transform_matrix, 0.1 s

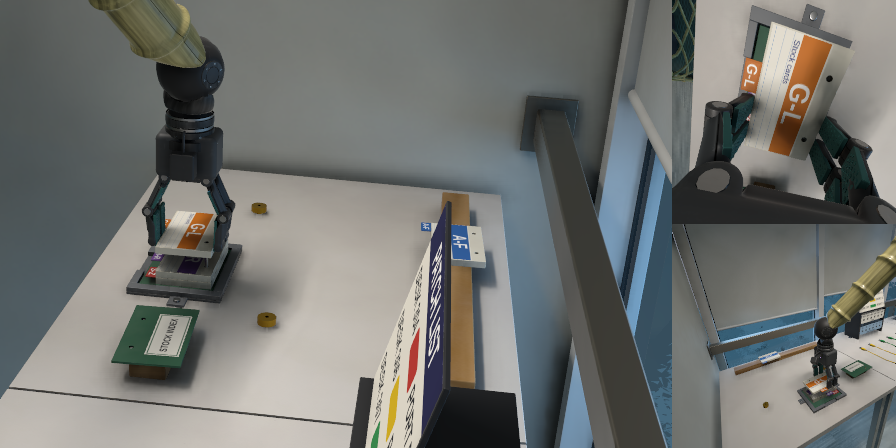R 547 -127 73, 0 -1 -100, 99 -11 1, 76. Base. Camera 699 -1526 698, 3 92 -39, 100 -1 6
matrix: 0.106 0.994 0.004 0.547 0.994 -0.106 -0.007 -0.127 -0.007 0.005 -1.000 0.073; gripper: 0.076
base: 0.000 0.000 0.000

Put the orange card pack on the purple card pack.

matrix: 0.106 0.994 0.005 0.547 0.994 -0.106 -0.007 -0.126 -0.007 0.006 -1.000 0.067; gripper: 0.070
